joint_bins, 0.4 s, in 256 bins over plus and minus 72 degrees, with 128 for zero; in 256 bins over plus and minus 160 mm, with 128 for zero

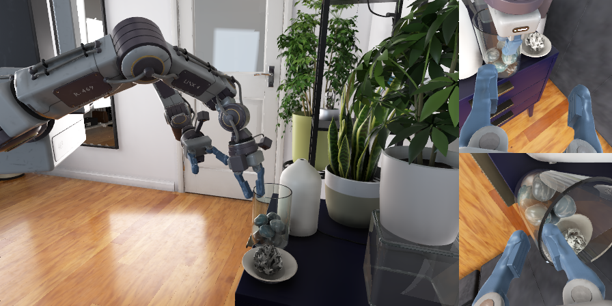R joints 119 10 44 77 63 -20 105, 502 -194 759, 22 -21 -95, 70 -64 30, 13. L joints 117 8 36 104 -27 12 -73, 417 -101 804, 31 -88 -36, -95 -29 -11, 72. Torso joints 274. Base. Camera 301 -777 1023, 23 94 -27, 97 -23 1

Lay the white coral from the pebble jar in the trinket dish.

128 128 128 128 128 128 128 0 128 128 128 128 128 128 128 255 128 128 128 128
